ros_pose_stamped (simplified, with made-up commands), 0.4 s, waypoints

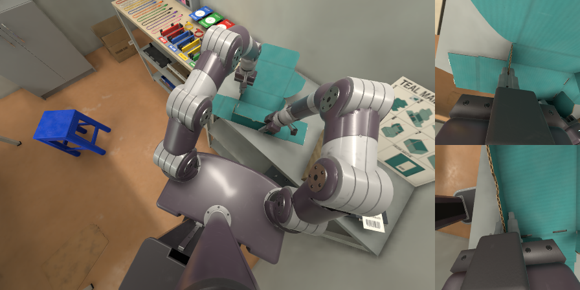R 412 -55 27, -1 35 -94, 100 1 -1, 7. L 559 119 90, 4 1 -100, 1 -100 -1, 3. Base. Camera -6 22 711, 33 14 -93, 39 -92 0
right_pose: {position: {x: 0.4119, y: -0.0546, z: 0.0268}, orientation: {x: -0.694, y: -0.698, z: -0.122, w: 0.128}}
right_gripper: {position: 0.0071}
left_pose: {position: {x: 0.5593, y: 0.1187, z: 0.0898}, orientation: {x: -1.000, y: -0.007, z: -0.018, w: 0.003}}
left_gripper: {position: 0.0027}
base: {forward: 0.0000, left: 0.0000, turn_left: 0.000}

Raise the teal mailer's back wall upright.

right_pose: {position: {x: 0.4161, y: -0.0533, z: 0.0273}, orientation: {x: -0.697, y: -0.695, z: -0.126, w: 0.122}}
right_gripper: {position: 0.0003}
left_pose: {position: {x: 0.5154, y: 0.1170, z: 0.0727}, orientation: {x: -1.000, y: 0.007, z: -0.030, w: 0.002}}
left_gripper: {position: 0.0000}
base: {forward: 0.0000, left: 0.0001, turn_left: 0.000}
